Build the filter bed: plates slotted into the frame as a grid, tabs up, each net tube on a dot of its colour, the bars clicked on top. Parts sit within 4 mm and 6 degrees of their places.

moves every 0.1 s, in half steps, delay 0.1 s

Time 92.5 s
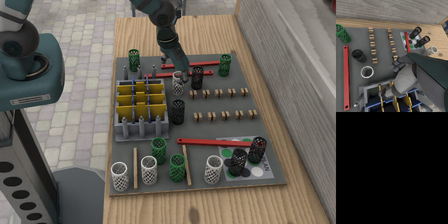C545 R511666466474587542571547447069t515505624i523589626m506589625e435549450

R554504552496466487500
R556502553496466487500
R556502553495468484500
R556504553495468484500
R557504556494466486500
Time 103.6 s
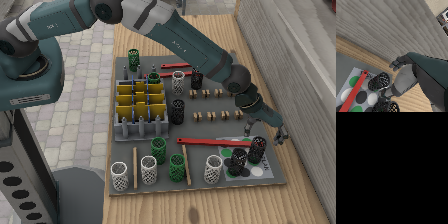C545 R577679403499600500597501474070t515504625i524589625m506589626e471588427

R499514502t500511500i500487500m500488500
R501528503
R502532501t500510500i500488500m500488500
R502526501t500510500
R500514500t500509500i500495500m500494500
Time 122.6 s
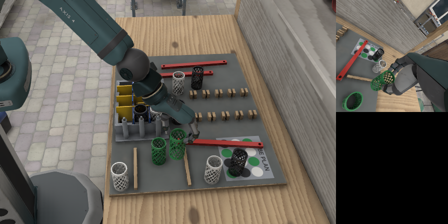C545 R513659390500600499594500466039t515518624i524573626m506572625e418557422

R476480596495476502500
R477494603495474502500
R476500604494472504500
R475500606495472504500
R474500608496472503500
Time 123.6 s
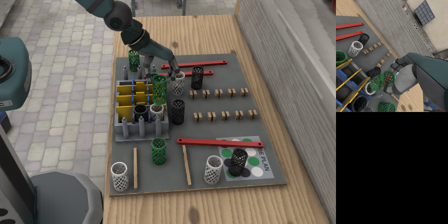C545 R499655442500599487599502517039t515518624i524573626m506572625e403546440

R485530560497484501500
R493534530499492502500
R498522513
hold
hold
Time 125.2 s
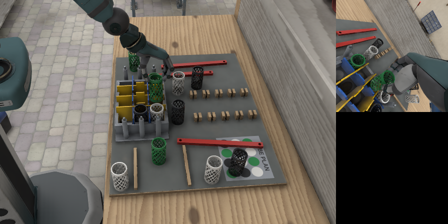C545 R496665453502599487597502526039t515518624i524573626m506572625e407548443

R497504505
R498506504503502499500
R498508499504506500500
R498508495504508500500
hold
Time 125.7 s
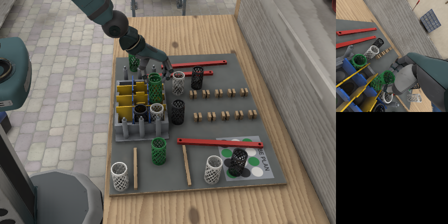C545 R496667453501599489597501523039t515518624i524573626m506572625e408549444

hold
hold
R501504498503506499500
R501506494507510499500
R501508489509514500500
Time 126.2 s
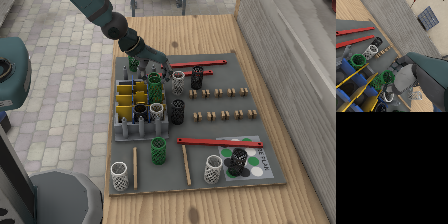C545 R495668453502600491598500520039t515518624i524573626m506572625e409549443

R499510488509516500500
R499516488509516500500
R501522489509514500500
R502534492506512501500
R503544495504506500500
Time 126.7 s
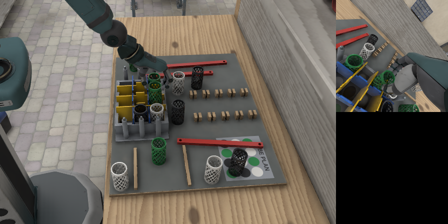C545 R496672450501600499600499506039t515518624i524573626m506572625e411550443

R503544499t499508499i500496499m500497499
R503536499
R502520501
R500506500
hold
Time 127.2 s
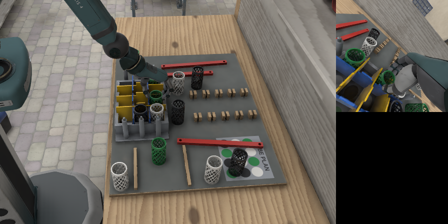C545 R496681450501600500600499504039t514519624i524573625m506572625e419555443

hold
Rt501506499i500497499
R500498500t500502500i500499500m500499500
R500494500t500499500i500501500m500501500
R501490498t500497500i500503500m500504500
R503474495500502500500t500495500i500505500m500505500
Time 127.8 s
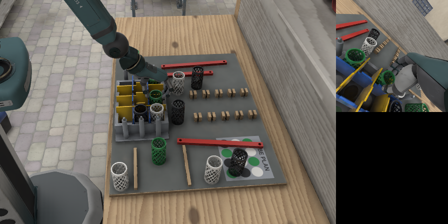C545 R496680450501600500600499504040t514518624i524573625m506573625e418554443

R509456487500504500500t501484500i500516500m500517500
R524454463500508500500t501488500i500514500m500514500
R542464436500514500500
R555482418500518500500
R560494409500518500500
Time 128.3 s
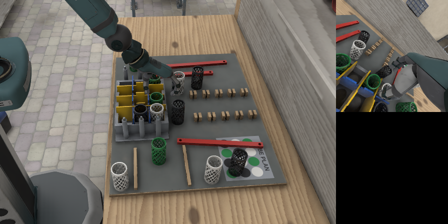C545 R501671443501600500600499498069t515504624i524589625m506589625e414552440

R561498407499518502500
R559500407500516500500
R560500405498516499500t500501500
R559500407498514499500
R559500407498514499500
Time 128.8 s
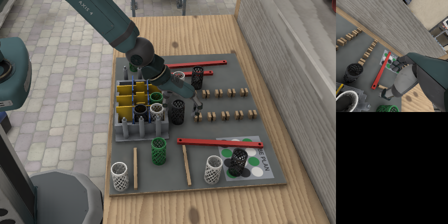C545 R517670419500600500598500482071t515504624i524589625m506589625e423558431

R559500407498514499500
R559500407500512500500
R558504408500512500500
R554516415498510499500
R545530429498508499500
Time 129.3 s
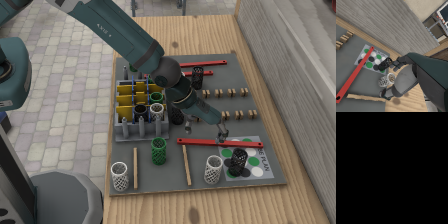C545 R533670394499600500595501470070t515504624i524589625m506589625e434570421

R528538454
R513538480499502497500
R503522495
R498508499
hold
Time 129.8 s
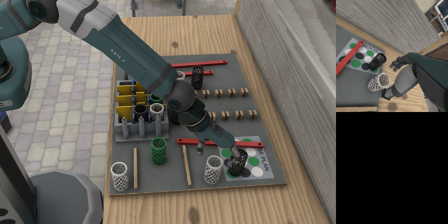C545 R540679384500600500594500467070t515504624i524589625m506589625e440581416

hold
R502514501t500506500i500494500m500494500
R504526502t500513500i500488500m500488500
R502532501i500488500m500488500
R499526502t500511500i500488500m500488500
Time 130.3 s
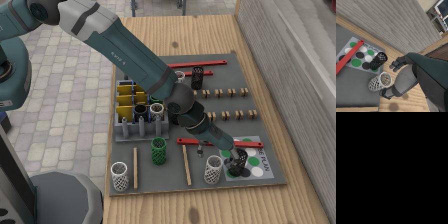C545 R540681384500600500594500467060t515509624i524584625m506584625e441583416

R499514502t500508500i500495500m500495500
Rt500502500i500495500m500495500
R500502500t500499500i499499500m500499500
R500498500t501503499i499497499m500497499
R500478500t501507499i499497499m500497499
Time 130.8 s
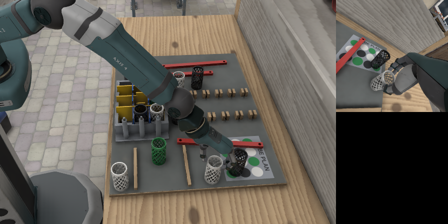C545 R540685384500600500594500467041t515517625i524574626m506574626e442584415

R500450500
R499420502t500508499i500496500m500496499
R497400505
R488396519502500501500i500495500
R476406537502498501500
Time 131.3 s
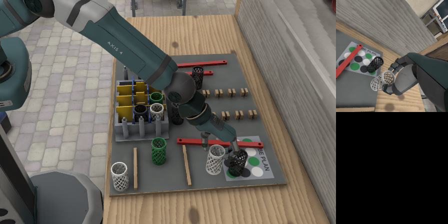C545 R540670385500600500594500467040t515519624i524573625m506573625e437577417

R463434564503496499500
R450464585504496500500
R444486593504494500500
R445496595504494500500
R444500597506492501500
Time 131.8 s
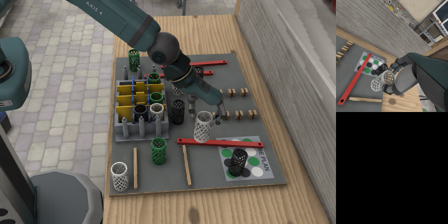C545 R529655402501600503595500470039t515518624i524573626m506573625e425561426

R444502597506492501500
R446502598506492501500
R445500600506490501500
R446500598506488501500
R445500600506488501500
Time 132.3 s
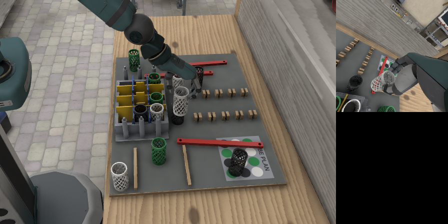C545 R514655428501600508597501478039t515518624i524573626m506573625e413551435

R446500598506488501500
R446502598506486501500
R446510596505486503500
R454516586505488503500
R470528559504492502500
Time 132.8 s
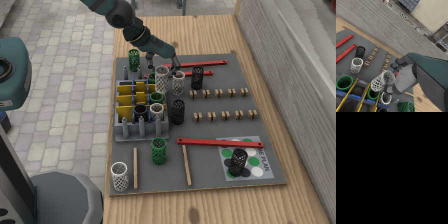C545 R500655453499599512599502489039t515518624i524573626m506573625e403546442

R486534531502496501500
R495526513
hold
hold
hold
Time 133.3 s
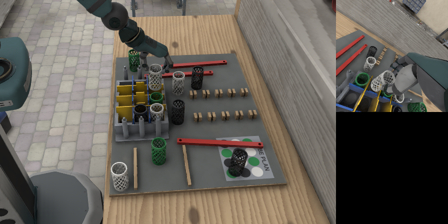C545 R495661461498599514600503493039t515518624i524573626m506573625e405547445

hold
R501500498504504497500
R501502498506508496500
R501506498
R498510499502502501500
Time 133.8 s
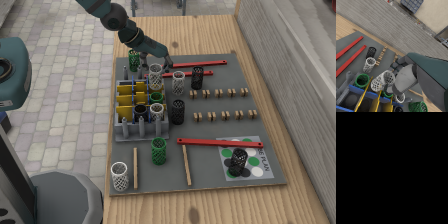C545 R496661461500599516600501491039t515518624i524573626m506573625e405547444

R498512499
R498510499
R498510499
R498510499
R499508497
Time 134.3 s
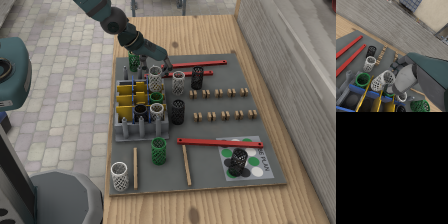C545 R495664461500599517599502490039t515518624i524573626m506573625e407548445

R498506495500502500500
R500500500500500500500
hold
hold
hold
